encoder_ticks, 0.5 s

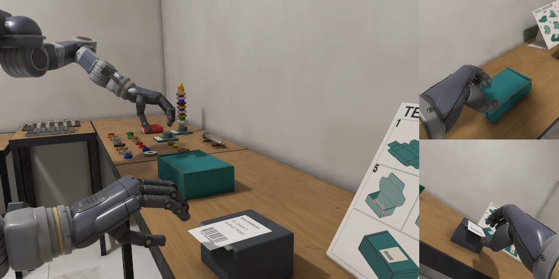R joints 61 40 -55 61 124 -53 -93, 627 -295 874, 64 49 -60, 48 36 80, 33, tips 15 23 124, 21 71 125, 4 71 125, -13 71 122, -27 74 109. L joints 80 96 -107 129 26 -43 103, 465 235 938, 34 -28 -90, -93 -26 -27, 45, tips 15 -17 125, 21 -77 125, 4 -77 126, -13 -77 122, -28 -79 110. Torso joints 516. Base. Camera 767 -769 1095, -15 97 -20, 99 14 -3
2740,2508,1426,2744,3462,1450,992,33,15,23,124,21,71,125,4,71,125,-13,71,122,-27,74,109,2964,3139,832,3516,2340,1563,3218,45,15,-17,125,21,-77,125,4,-77,126,-13,-77,122,-28,-79,110,516,0,0,2048

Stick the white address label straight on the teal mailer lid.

2618,2500,1498,2592,3572,1418,816,34,15,22,124,21,71,125,4,71,125,-13,71,122,-27,74,109,2965,3140,833,3517,2341,1563,3218,45,15,-17,125,21,-77,126,4,-77,125,-13,-77,122,-27,-79,110,516,0,0,2048
